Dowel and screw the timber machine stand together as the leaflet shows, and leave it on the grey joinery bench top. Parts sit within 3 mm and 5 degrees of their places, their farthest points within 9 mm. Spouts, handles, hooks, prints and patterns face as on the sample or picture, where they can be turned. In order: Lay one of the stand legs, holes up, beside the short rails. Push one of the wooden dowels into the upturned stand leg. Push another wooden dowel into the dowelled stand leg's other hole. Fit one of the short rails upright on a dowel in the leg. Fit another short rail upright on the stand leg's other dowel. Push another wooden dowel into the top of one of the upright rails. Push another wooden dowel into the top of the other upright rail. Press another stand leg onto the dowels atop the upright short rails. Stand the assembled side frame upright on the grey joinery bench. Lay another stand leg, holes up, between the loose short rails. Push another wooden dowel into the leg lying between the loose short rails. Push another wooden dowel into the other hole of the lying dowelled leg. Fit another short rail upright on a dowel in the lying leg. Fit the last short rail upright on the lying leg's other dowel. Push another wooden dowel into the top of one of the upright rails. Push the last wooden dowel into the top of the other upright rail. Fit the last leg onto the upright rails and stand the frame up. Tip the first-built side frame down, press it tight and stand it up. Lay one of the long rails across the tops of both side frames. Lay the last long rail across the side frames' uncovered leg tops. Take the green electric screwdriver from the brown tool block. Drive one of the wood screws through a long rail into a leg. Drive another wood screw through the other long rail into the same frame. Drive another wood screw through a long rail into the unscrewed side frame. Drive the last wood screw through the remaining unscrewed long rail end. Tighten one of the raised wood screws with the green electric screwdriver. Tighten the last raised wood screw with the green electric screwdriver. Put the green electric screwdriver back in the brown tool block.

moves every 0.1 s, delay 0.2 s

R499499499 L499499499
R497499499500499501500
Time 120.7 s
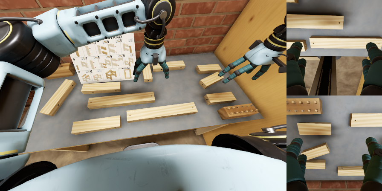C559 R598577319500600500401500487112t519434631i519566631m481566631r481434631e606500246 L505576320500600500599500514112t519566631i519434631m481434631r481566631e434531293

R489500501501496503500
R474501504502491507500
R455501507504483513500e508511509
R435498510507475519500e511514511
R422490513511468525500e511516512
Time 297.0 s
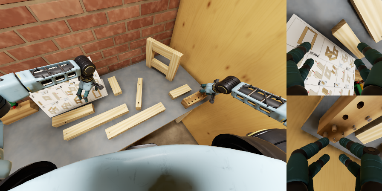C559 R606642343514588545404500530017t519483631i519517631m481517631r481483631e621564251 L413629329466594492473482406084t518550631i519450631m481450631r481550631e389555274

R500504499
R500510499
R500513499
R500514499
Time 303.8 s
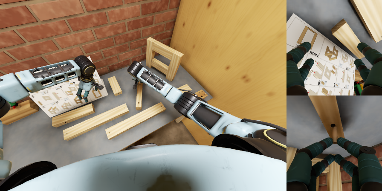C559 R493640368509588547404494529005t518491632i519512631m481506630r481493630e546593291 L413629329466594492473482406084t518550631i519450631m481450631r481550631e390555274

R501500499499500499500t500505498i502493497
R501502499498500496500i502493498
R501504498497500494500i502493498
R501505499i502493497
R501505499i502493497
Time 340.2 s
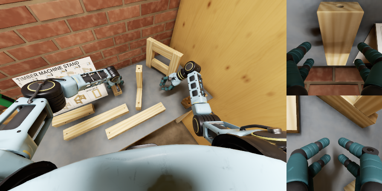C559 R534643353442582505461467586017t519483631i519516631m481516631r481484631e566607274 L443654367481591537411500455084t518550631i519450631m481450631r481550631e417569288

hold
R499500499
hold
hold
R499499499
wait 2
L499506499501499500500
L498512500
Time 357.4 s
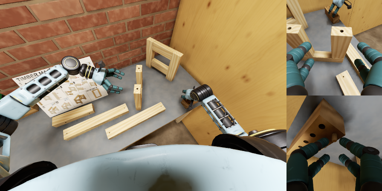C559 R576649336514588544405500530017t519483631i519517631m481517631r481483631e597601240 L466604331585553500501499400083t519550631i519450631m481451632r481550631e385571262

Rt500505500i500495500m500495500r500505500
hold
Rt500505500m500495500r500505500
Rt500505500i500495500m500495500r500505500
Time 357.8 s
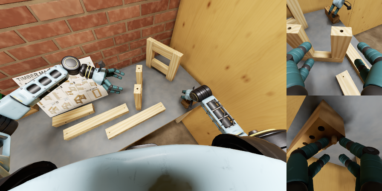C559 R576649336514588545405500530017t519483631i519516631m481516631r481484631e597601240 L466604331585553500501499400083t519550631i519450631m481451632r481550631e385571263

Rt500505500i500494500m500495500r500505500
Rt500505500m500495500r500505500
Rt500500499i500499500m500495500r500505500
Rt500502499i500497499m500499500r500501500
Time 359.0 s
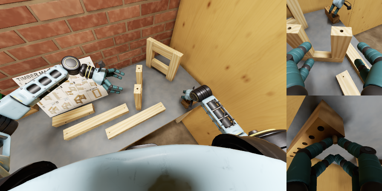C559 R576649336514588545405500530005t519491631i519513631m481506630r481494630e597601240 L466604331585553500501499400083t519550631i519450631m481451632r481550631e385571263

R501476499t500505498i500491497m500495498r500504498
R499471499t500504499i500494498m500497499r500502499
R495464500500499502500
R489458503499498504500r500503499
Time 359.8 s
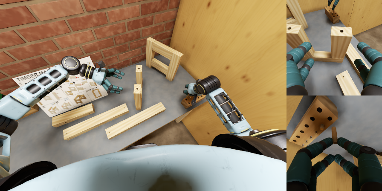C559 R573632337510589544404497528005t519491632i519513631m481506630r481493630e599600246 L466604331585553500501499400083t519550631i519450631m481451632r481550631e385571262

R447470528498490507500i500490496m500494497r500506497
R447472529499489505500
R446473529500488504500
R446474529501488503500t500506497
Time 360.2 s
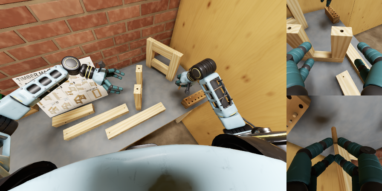C559 R553619347496591540403488519005t519491631i519512631m481506630r481494630e589601267 L466604331585553500501499400083t519550631i519450631m481451632r481550631e385571262

R444475528502488501500
R444476527502488499500
R442476524503488498500
R442476522503488497500
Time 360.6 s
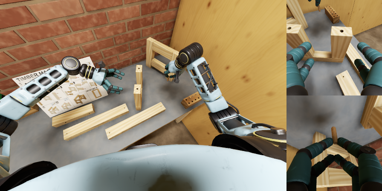C559 R534610357489591540401486505005t519491631i519512631m481506630r481494630e577597284 L466604331585553500501499400083t519550631i519450631m481451632r481550631e385571262

R440477519504489497500e456481530
R439478516505489497500
R439481512505490497500
R442484508505490498500
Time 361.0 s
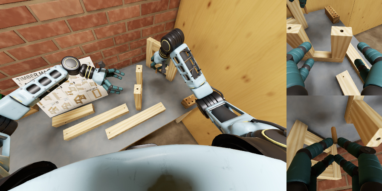C559 R513601365487591540401490491005t519491631i519512631m481506630r481494630e563590295 L466604330585553500501499400083t519550631i519450631m481451632r481550631e385571262

R452490503504492498500
R465496500504494499500
R481500499
R492500498t500505498i500491497m500495498r500505498
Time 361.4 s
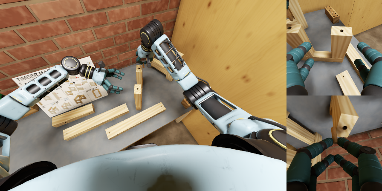C559 R494596368486589543402495479005t519491631i519512631m481506630r481494630e552584300 L466604330585553500501499400083t519550631i519450631m481451632r481550631e385571262

Rt500503499i500493498m500498499r500503499
R501500499
hold
Rm500497499
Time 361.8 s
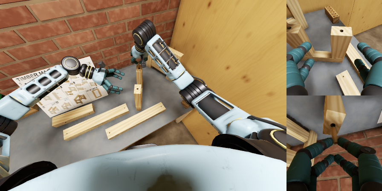C559 R490596368485588545403495478005t519491631i519513632m481506630r481493630e550584300 L466604330585553500501499400083t519550631i519450631m481451632r481550631e385571262

R503503499499499503500
R504505499498499506500
R505507499
R504506500
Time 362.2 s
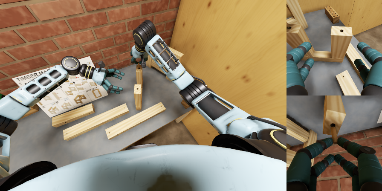C559 R491597368484588544403494477005t519491631i519512632m481507630r481493630e551584299 L466604330585553500501499400083t519550631i519450631m481451632r481550631e385571262

R502507499500500501500
R501506499
hold
hold
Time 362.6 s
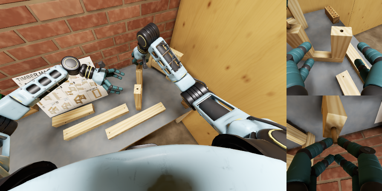C559 R491599368480588543403489477005t518491631i519512632m481507630r481493630e552586298 L466604330585553500501499400083t519550631i519450631m481451632r481550631e385571262

hold
Rt500505498i500491496m500496498r500504498
Rm500495498r500505498
Rt500504498i500492497m500496498r500504498
Rt500501500i500497500m500499500r500501500
Rt500498500i500501500m500501500r500499500
Rt500496500i500503500m500504500r500496500
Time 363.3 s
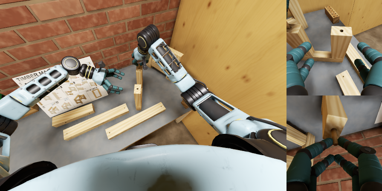C559 R491600368480588543403489477006t518491631i519513632m481507630r481493630e552587298 L466604331585553500501499400083t519550631i519450631m481451632r481550631e385571262

Rt500495500i500505500m500506500r500495500
Rm500505500
Rt500497500i500501499m500504500r500496500
Ri500499499m500503500
Ri500498499r500497501
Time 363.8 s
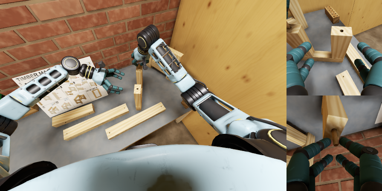C559 R491600368480588543403489477015t518486631i519517632m481511630r481489630e552587298 L466604330585553500501499400083t519550631i519450631m481451632r481550631e385571262

Rm500502501
hold
R500494499i500499500
R500489499
R500484499
R500484498
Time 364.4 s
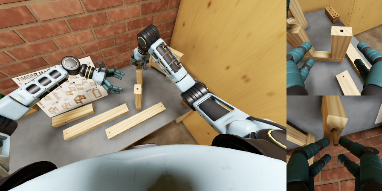C559 R491599368480588543403489477015t518485631i519516631m481515631r481486631e552586298 L466604330585553500501499400083t519550631i519450631m481451632r481550631e385571262

hold
R501494499
hold
Rt500505500i500495500m500494500r500505500
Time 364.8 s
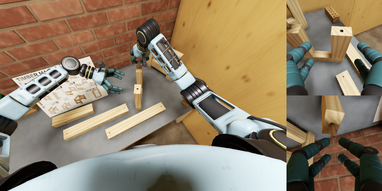C559 R491595368480588543403489477015t518485631i519516631m481515631r481486631e551584299 L466604330585553500501499400083t519550631i519450631m481451632r481550631e385571262

hold
Rt500505500i500495500m500494500r500505500
Rt500505500i500495500m500494500r500505500
Rt500505500i500495500m500494500r500505500
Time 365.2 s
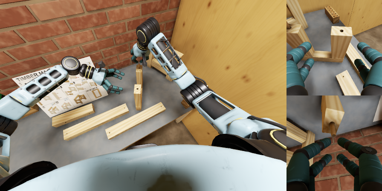C559 R491595368480588543403489477007t518489631i519512631m481511631r481489631e551584299 L466604330585553500501499400083t519550631i519450631m481451632r481550631e385571262

Rt500505500i500495500r500505500
Rt500502499i500496498m500496498r500504498
Rt500509496i500486494m500485493r500515493
R501500499t500511495i500483492m500482491r500517491
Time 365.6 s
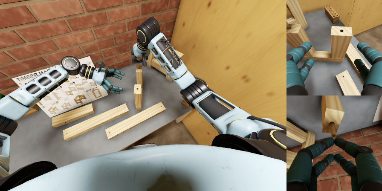C559 R491595368480588543403489477000t518494631i519506631m481506631r481494631e551584299 L466604330585553500501499400083t519550631i519450631m481451632r481550631e385571262

R501503499t500504499i500494498m500493497r500507498
R501506499t500503499i500495498r500506498
R501508499t500502499i500496498m500495498r500505498
R501509499
R501509498
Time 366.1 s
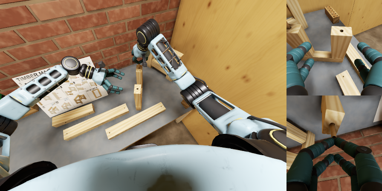C559 R491596368480588543403489477000t518494631i519507631m481505631r481493632e552585299 L466604330585553500501499400083t519550631i519450631m481451632r481550631e385571262

R501511498t500508496i500486493m500485492r500515492
R501512499t501515491i500476485m500475484r500525484
R501514499t501519488i500470480m500469478r500530479
R501515499t501519489m500469479r500530480
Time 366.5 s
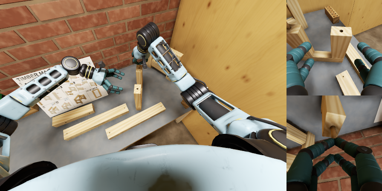C559 R491599368480588543403489477000t518495630i519506630m481505631r481494631e552586299 L466604331585553500501499400083t519550631i519450631m481451632r481550631e385571262

R501516499
R500517499
R500519499
R500521499
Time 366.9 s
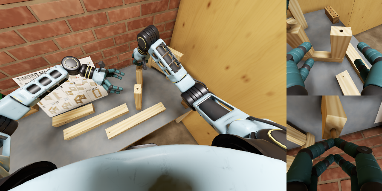C559 R491601369479588544403489477000t518495629i519505630m481504631r481495631e552587299 L466604331585553500501499400083t519550631i519450631m481451632r481550631e385571263

R500522499
R500521499
hold
hold
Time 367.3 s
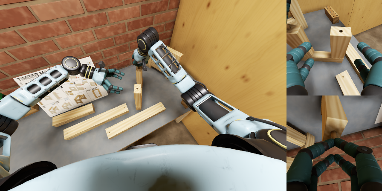C559 R491602369479587544403489477000t517495629i519505629m481504631r481495631e552588299 L466604331585553501501499400083t519550631i519450631m481451632r481550631e385571264

R500508500t501523486i500466476m500465473r500535474
R501497500t501533474i500455455m500454451r500546452
R503489499t502536468i500453445m500452441r500548442
R508483497501501501500i500453444m500452440r500548441
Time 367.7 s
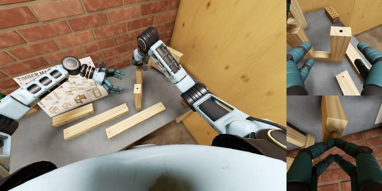C559 R491601369480588542403489477000t517496629i519505629m481504631r481495630e552587299 L466604331585553500501499400083t519550631i519450631m481451632r481550631e385571263

R521485492500503502500t501534471i500454448m500453444r500547446
R535495488499506503500t500532473i500454451m500454448r500546449
R548507486497508504500t500524483i500462468m500462465r500538466
R556517485496509504500t500504496i500487491m500487490r500513490
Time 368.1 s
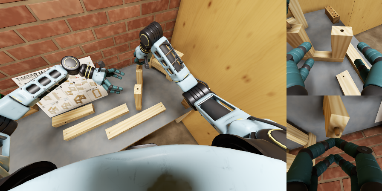C559 R497597366480588543403487480000t519497629i519505630m481504631r481496630e557588297 L466604330585553500501499400083t519550631i519450631m481451632r481550631e385571262

R559523484496510504500t500488502i500509501m500510500r500490500e537523473
R560526483496510503500t500487502i500512501m500512500r500488500e536522469
R559527482496511502500i500511502m500511501r500489501
R559527482497511501500r500493501
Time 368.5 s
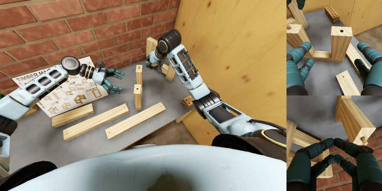C559 R514603362479589542402482490001t519491629i519508629m481508630r481492629e566593291 L466604330585553500501499400083t519550631i519450631m481451632r481550631e385571262

R558529482498512500500r500497501
R557530482498512499500
R557530481498512498500
R556530481499511497500
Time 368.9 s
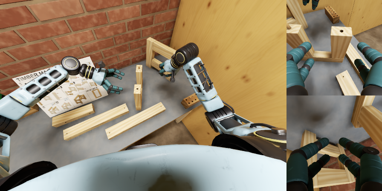C559 R536614355484590542402480506017t519483631i519516631m481517631r481483631e582601276 L466604331585553500501499400083t519550631i519450631m481451632r481550631e385571262

R555530481500511495500e526503461
R555530481501510493500e523501461
R555530480501509492500
R554531480501508491500
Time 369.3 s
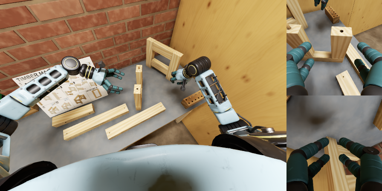C559 R556625349494590543403484519017t519483631i519517631m481517631r481483631e592602262 L466604331585553500501499400083t519550631i519450631m481451632r481550631e385571262

R552531479501507490500
R549531480502506490500
R541528483502504491500
R530523487501503494500
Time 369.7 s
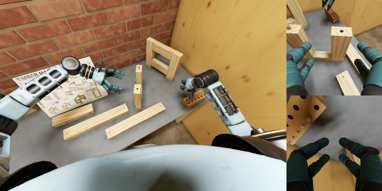C559 R573634344505590544404493526017t519483631i519517631m481517631r481483631e598600251 L466604331585553500501499400083t519550631i519450631m481451632r481550631e385571262

R517514492500501496500
hold
R501502498
hold
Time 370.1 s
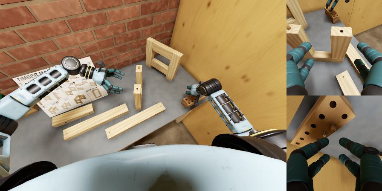C559 R583642340513588545404500529017t519483631i519517631m481517631r481483631e601598243 L466604331585553500501499400083t519550631i519450631m481451632r481550631e385571262

hold
R499504499
R499509498501501500500
R499513498
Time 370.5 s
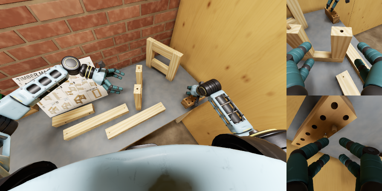C559 R583642340513588545404500529017t519483631i519517631m481517631r481483631e601598243 L466604331585553500501499400083t519550631i519450631m481451632r481550631e385571262

R500514498
R500514498
R500513499
R500509499
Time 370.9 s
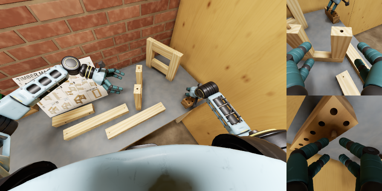C559 R583647339514588545404500530017t519483631i519517631m481517631r481483631e600599242 L466604331585553500501499400083t519550631i519450631m481451632r481550631e385571262

hold
hold
Rt500504500i500496500m500496500r500505500
hold
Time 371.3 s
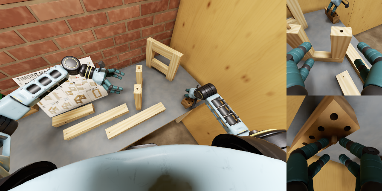C559 R583649339514588546404500530017t519483631i519516631m481517631r481483631e600599242 L466604331585553500501499400083t519550631i519450631m481451632r481550631e385571263

Rm500496500r500505500
Rt500504500i500495500m500496500r500505500
Rt500504500m500496500r500505500
Rt500504500i500495500m500496500r500505500
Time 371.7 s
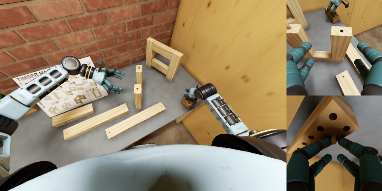C559 R583649339514588545404499530011t519487631i519514631m481513631r481488631e600600242 L466604331585553500501499400083t519550631i519450631m481451632r481550631e385571262

Rt500502500i500495500m500496500r500505500
Rt500499500i500494500m500496500r500505500
Ri500499499m500496500
R501502499t500502499i500497498m500499499r500502499
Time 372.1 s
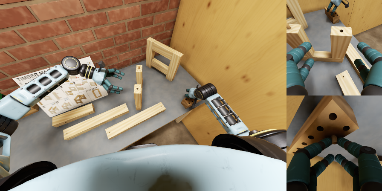C559 R583649340513588546404499530007t519489631i519513632m481509631r481493631e600600242 L466604331585553500501499400083t519550631i519450631m481451632r481550631e385571263

Rt500506498i500492497m500494497r500506497
Rt500507498i500490496m500492496r500508495
Rr500508496
Ri500491497m500493497
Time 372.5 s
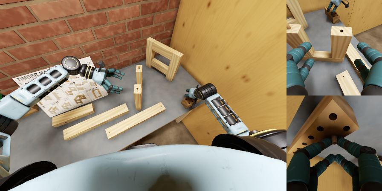C559 R582649339513588545404499530006t518490631i519512631m481507631r481495631e600600242 L466604331585553500501499400083t519550631i519450631m481451632r481550631e385571262

Rr500507497
hold
hold
R501493499
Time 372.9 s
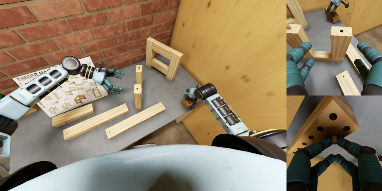C559 R583649339514588545404499530005t518490631i519511631m481507630r481495631e600600242 L466604331585553500501499400083t519550631i519450631m481451632r481550631e385571262

R501484499e500499502
R500474499t500504498i500492497m500494497r500506497
R499469498t500503499i500494498m500497498r500504498
R493461498500497502500
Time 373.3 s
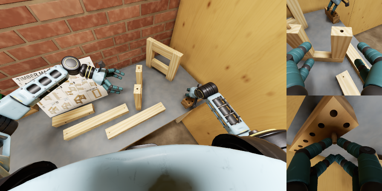C559 R583645339514588545404500530005t519490631i519511631m481507630r481495631e600599242 L466604331585553500501499400083t519550631i519450631m481451632r481550631e385571262

R485455497500493506500t500503499
R472452496500488509500m500496499
R459454494500485511500m500495499
R449459493500483511500t500504498i500493497m500494498r500505498
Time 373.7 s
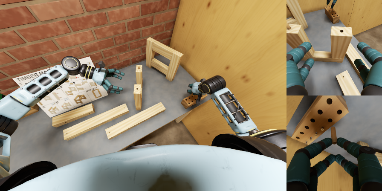C559 R578631338506589546403494523006t519489631i519511631m481508630r481495630e603597243 L466604331585553500501499400083t519550631i519450631m481451632r481550631e385571262

R443463492500481510500t500505498i500492497m500493497r500506497e495503520
R439467492501480508500i500491497m500493497r500507497
R437469492501479507500
R436471492501479505500
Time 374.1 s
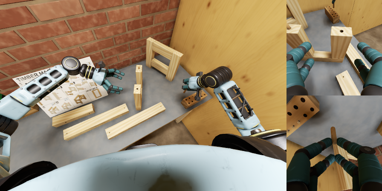C559 R559617336486588545401483502005t519490631i519511631m481507630r481495630e602597249 L466604331585553500501499400083t519550631i519450631m481451632r481550631e385571262

R436472492502479504500
R435473492502479502500e477504541
R435474492503478500500e471504544
R434476492503478498500e465502547
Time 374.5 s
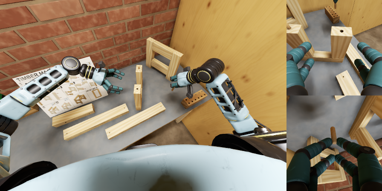C559 R537608334472586542405479478005t519490631i519511631m481507630r481495630e597598262 L466604331585553500501499400083t519550631i519450631m481451632r481550631e385571262

R433477492504479496500e460499548
R433478493504479495500e455495548
R432478493504479495500e456487549
R434482492503480495500e459481546
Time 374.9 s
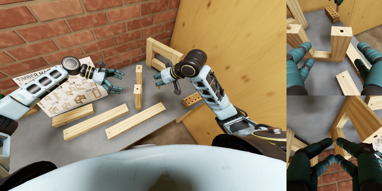C559 R514600331466586537412485454005t519490631i519511631m481507630r481495630e584598278 L466604331585553500501499400083t519550631i519450631m481451632r481550631e385571262

R438487492502482494500
R451496493502486495500
R466503495502490497500
R482505497501494499500
